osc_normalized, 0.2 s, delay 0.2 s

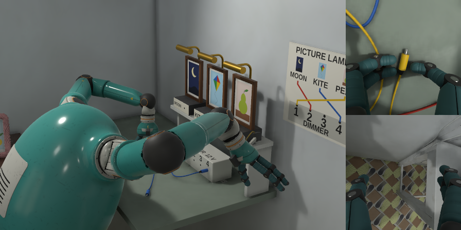R 422 -452 193, 47 -31 -83, 6 -92 38, 126, tips 0 -75 146, 12 74 147, -12 74 147. L 411 248 3, -11 -17 -98, -86 50 1, 22, tips 0 20 129, 12 -19 131, -12 -19 130. Base. Camera -392 -1298 822, 48 81 -34, 86 -52 0

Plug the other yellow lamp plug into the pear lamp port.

[0.000, 0.000, 0.000, 0.000, 0.000, 0.000, -1.00, 0.000, 0.000, 0.000, 0.000, 0.000, 0.000, 0.000, 0.000, 0.000, 0.001, -0.001, -0.015, -0.011, -0.006, -0.018, 0.65, 0.000, 0.000, 0.000, 0.000, 0.000, 0.000, 0.000, 0.000, 0.000, 0.000, 0.000, 0.000]
